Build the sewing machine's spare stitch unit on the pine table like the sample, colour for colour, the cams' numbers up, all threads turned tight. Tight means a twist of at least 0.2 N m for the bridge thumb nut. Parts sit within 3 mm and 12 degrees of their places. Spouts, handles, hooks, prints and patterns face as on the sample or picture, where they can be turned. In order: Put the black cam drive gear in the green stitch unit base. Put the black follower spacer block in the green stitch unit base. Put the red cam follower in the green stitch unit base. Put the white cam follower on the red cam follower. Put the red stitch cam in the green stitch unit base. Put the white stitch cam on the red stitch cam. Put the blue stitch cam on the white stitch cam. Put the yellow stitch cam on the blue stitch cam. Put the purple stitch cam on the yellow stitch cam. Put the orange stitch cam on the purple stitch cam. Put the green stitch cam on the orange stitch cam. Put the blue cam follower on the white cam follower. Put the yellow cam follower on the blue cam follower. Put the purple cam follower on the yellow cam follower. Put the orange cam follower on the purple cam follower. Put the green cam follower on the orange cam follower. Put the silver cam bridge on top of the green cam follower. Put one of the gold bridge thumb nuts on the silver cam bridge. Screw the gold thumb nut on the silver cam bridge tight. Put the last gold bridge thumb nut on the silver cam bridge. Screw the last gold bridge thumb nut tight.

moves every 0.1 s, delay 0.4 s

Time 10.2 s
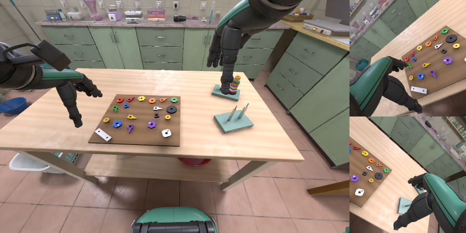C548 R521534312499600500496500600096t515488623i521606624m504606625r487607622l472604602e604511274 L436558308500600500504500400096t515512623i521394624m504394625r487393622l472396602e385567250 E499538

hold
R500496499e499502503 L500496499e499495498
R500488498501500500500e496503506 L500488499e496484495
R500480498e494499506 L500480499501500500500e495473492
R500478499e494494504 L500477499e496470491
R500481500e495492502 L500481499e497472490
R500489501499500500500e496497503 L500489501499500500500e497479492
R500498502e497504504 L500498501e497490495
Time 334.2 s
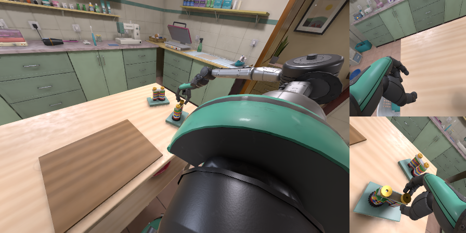C539 R518593400501600499414501551029t515525624i524569625m506568625r491540558l478540552e581521322 L354574219512597523588500453031t515485624i515421625m506456574r490460566l479461560e420541128 E439536

R500500501500446499500t500501500i500498500m500497500r500500502l500500502
R500500500499463499500t500504500i500495500m500495500
R501501500499484499500m500495500
R502500500500496499500t500504500i500496500
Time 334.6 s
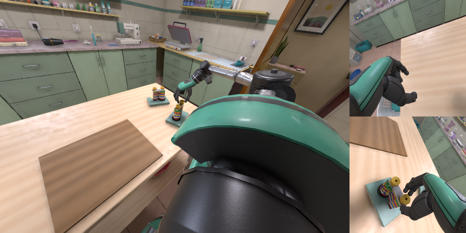C539 R518593401499600500403499474030t515525624i524569625m507569625r490540564l479539558e570533334 L354574218512597523588500453031t515485624i515421625m506456574r490460566l479461560e420541128 E439536

R502500499t500502499i499499499m500498499
Rt501509498i499495499m500496498r500501498l500501498
Rt502516495i498492497m499492496r500500497l501500497
Rt503518495i499491498l501501497
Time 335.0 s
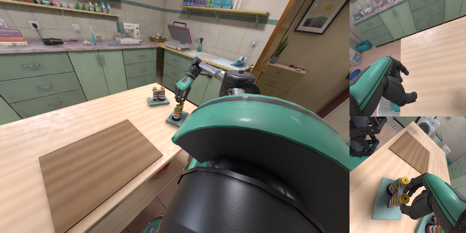C539 R518593401499600499431498428024t515527624i524566625m507565626r490540566l478539560e554538343 L355574218512597523588500453031t515485624i515421625m506456574r490460566l479461560e420540128 E439536

Rt503515496m500493498r500500497l501501497
Rt502512497i499493498m500495499r500500497
Rl500500498
Rt502513497m500494498r500500497l500500498
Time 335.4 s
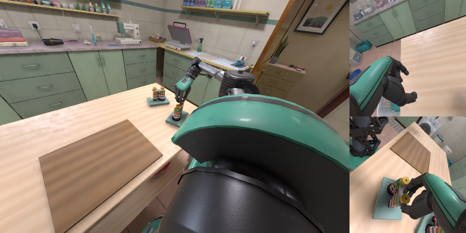C539 R518593401499600499431499428020t514529624i524565625m506563625r490541564l479539558e554538343 L354574219512597523588500453031t515485624i515421625m506456574r490460566l479461560e420541128 E439536

R501500500t502510497i499494498m500495498l500500498
Rr500501497l500501498
Rl500501498
R502500500500510500500t502513497i499492498m500494498
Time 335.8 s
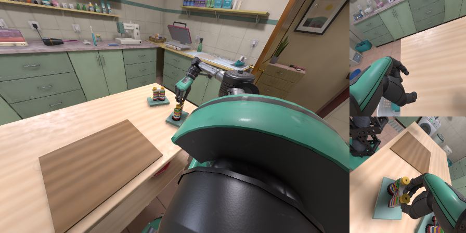C539 R518593401500600499431499428020t514529624i524564625m506563625r490540560l479540555e554538343 L354574219512597523588500453031t515485624i515421625m506456574r490460566l479461560e420541128 E439536

R502500500501532499500t503517495i499490497m500492497r499501499l500501499
R502500499501549499500t503518495
R502499498500556500500t503516495r499501499
R502500498500557501500t504515496i498491498r500502499
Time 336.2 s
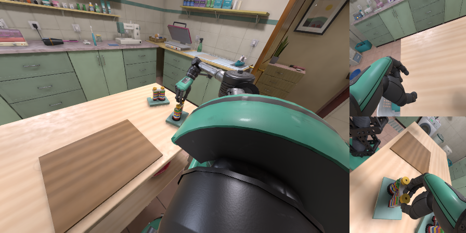C539 R518593401500600499430499429020t514529624i523564625m506563625r491541557l479541552e554538343 L355574219512597523588500453031t515485624i515421625m506456574r490460566l479461560e420541128 E439536

R501500498500556501500t505514496m499493497
R501500498500553501500t505513497i498492498
R501500498501547501500t505512497m500494498
R501500499501541500500t504511497i499492498m500495498e500463486
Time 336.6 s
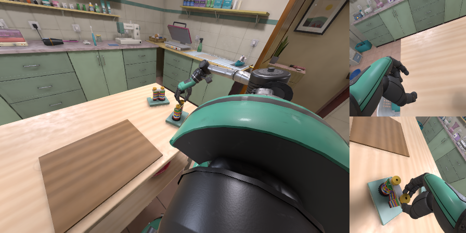C539 R518593401501600499400501490019t513530623i524564625m506563625r490542556l478542551e570532333 L354574219512597523588500453031t515485624i515421625m506456574r490460566l479461560e420541128 E439536

R500500499500536500500t503510498i499492498
R500500499500531500500t503509498i499493498m500496499
R500500499501528500500t502508498
R500500499500521500500t501505499i499496499m500498499
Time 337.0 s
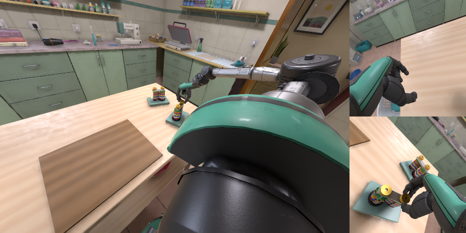C539 R518593401500600499420501560019t514530624i524565625m506563625r490543556l478542551e581519321 L354574219512597523588500453031t515485624i515421625m506456574r490460566l479461560e420541128 E439536

R499500499500510500500t499501500i500499500m500500499
R500500499500499500500t500499500i500501500m500501500
R501500500500487500500t501499500i500502500m500502500
R500500500500477500500t501498500i500502500m500502500
